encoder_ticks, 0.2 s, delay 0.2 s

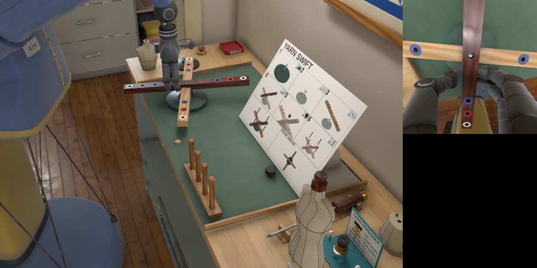R joints 121 3 -114 121 -57 14 -69, 538 137 89, 4 0 -100, 8 -100 0, 26, tips 0 -25 176, 15 23 177, -15 24 177. Torso joints 584. Camera 760 -1192 862, -8 80 -60, 100 8 -2
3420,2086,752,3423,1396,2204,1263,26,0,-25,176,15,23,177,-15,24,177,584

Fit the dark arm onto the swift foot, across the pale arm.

3416,2085,749,3422,1396,2200,1264,11,0,0,166,15,4,170,-15,5,171,584
